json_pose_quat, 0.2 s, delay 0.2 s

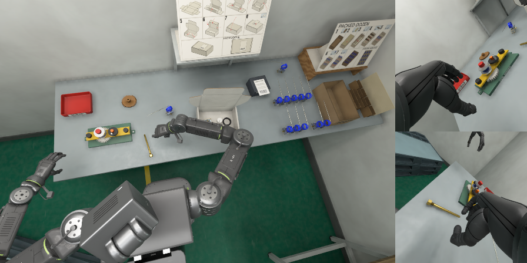R 412 -58 128, -1 7 -100, 10 99 7, 16, tips 14 19 91, 14 59 91, 5 37 62, -8 34 56, -18 33 50. L 342 419 192, 35 -14 -93, -86 35 -38, 62, tips 13 -2 104, 18 -76 106, 4 -76 106, -11 -77 102, -23 -75 92. Base. Camera 130 -114 1133, 27 -14 -95, -18 -98 9
{"right": {"position": [0.412, -0.058, 0.128], "rotation": [0.009, -0.050, -0.998, -0.036], "gripper": 0.016, "thumb": [0.014, 0.019, 0.091], "index": [0.014, 0.059, 0.091], "middle": [0.005, 0.037, 0.062], "ring": [-0.008, 0.034, 0.056], "little": [-0.018, 0.033, 0.050]}, "left": {"position": [0.342, 0.419, 0.192], "rotation": [0.106, -0.547, 0.815, -0.159], "gripper": 0.062, "thumb": [0.013, -0.002, 0.104], "index": [0.018, -0.076, 0.106], "middle": [0.004, -0.076, 0.106], "ring": [-0.011, -0.077, 0.102], "little": [-0.023, -0.075, 0.092]}, "base": [0.000, 0.000, 0.000]}

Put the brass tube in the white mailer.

{"right": {"position": [0.397, 0.031, 0.128], "rotation": [0.008, 0.081, -0.996, -0.047], "ring": [-0.009, 0.034, 0.056], "little": [-0.017, 0.033, 0.050]}, "left": {"rotation": [0.106, -0.547, 0.815, -0.160], "gripper": 0.061, "index": [0.018, -0.077, 0.106], "little": [-0.023, -0.078, 0.090]}}
